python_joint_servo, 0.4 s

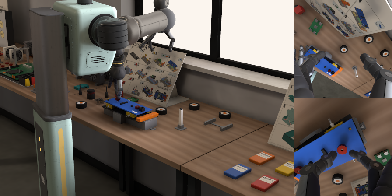R joints 93 -22 -106 101 -73 0 133, 270 166 889, 0 0 -100, 19 98 0, 25, tips 0 -22 145, 23 102 129, 0 21 146, -23 100 131. L joints 127 33 -122 104 -73 27 -60, 530 199 1082, 0 -1 -100, 81 -59 1, 76, tips 0 47 144, 23 -103 129, 0 -46 146, -23 -103 129. Torso joints 759. Base. Camera -624 -1819 1623, 44 83 -33, 88 -47 0
right.servo_j([1.628, -0.377, -1.844, 1.758, -1.271, -0.005, 2.324])
right.gripper.move(0.025)
right.move_thumb(0.000, -0.022, 0.145)
right.move_index(0.023, 0.102, 0.129)
right.move_middle(0.000, 0.021, 0.146)
right.move_ring(-0.023, 0.100, 0.131)
left.servo_j([2.214, 0.580, -2.122, 1.813, -1.271, 0.465, -1.046])
left.gripper.move(0.076)
left.move_thumb(0.000, 0.047, 0.144)
left.move_index(0.023, -0.103, 0.129)
left.move_middle(0.000, -0.046, 0.146)
left.move_ring(-0.023, -0.103, 0.129)
torso.move(0.759)
base.move(0.000, 0.000, 0.000)

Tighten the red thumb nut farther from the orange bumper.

right.servo_j([1.743, -0.407, -1.913, 1.784, -1.138, 0.071, 1.435])
right.gripper.move(0.012)
right.move_thumb(0.000, -0.015, 0.145)
right.move_middle(0.000, 0.014, 0.146)
right.move_ring(-0.023, 0.103, 0.128)
left.move_thumb(0.000, 0.048, 0.144)
